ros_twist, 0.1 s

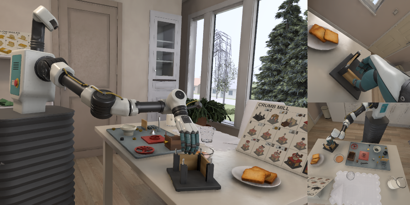R 307 -774 853, 0 -3 -100, -48 -88 3, 25, tips 15 27 125, 21 68 125, 3 66 125, -12 63 121, -28 68 109. Base. Camera -419 -1216 1143, 74 66 -12, 67 -75 3

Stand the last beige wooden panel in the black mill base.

twist: {linear: {x: 0.000, y: 0.000, z: 0.000}, angular: {x: 0.00, y: 0.00, z: 0.00}}
gripper: {position: 0.025}
thumb: {thumb_x: 0.000, thumb_y: 0.000, thumb_z: 0.000}
index: {index_x: 0.000, index_y: 0.000, index_z: 0.000}
middle: {middle_x: 0.000, middle_y: 0.000, middle_z: 0.000}
ring: {ring_x: 0.000, ring_y: 0.000, ring_z: 0.000}
little: {little_x: 0.000, little_y: 0.000, little_z: 0.000}
cmd_vel: {linear: {x: 0.000, y: 0.000}, angular: {z: 0.00}}
